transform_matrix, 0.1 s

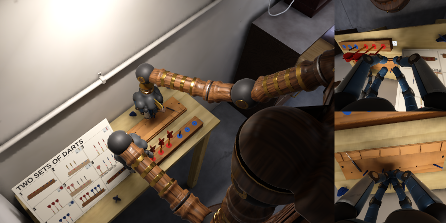R 693 -5 63, -7 0 -100, 78 63 -5, 0, tips 0 -9 179, 11 0 179, 0 11 179, -11 1 179. L 536 204 150, 9 -31 -94, -61 74 -30, 28, tips 0 24 178, 24 0 179, 0 -24 179, -24 0 179. Base. Camera 46 575 1431, 37 -40 -84, -70 -71 3
right matrix: -0.627 0.776 -0.069 0.693 0.778 0.629 0.005 -0.005 0.047 -0.051 -0.998 0.063; gripper: 0.000; thumb: 0.000 -0.009 0.179; index: 0.011 0.000 0.179; middle: 0.000 0.011 0.179; ring: -0.011 0.001 0.179
left matrix: -0.791 -0.605 0.092 0.536 -0.600 0.736 -0.314 0.204 0.123 -0.303 -0.945 0.150; gripper: 0.028; thumb: 0.000 0.024 0.178; index: 0.024 0.000 0.179; middle: 0.000 -0.024 0.179; ring: -0.024 0.000 0.179
base: 0.000 0.000 0.000

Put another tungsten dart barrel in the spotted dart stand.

right matrix: -0.627 0.776 -0.072 0.694 0.778 0.628 0.004 -0.009 0.048 -0.053 -0.997 0.069; thumb: 0.000 0.004 0.172; index: -0.008 0.000 0.168; middle: 0.000 -0.007 0.168; ring: 0.007 0.000 0.168
left matrix: -0.791 -0.605 0.092 0.537 -0.600 0.736 -0.313 0.204 0.122 -0.303 -0.945 0.150
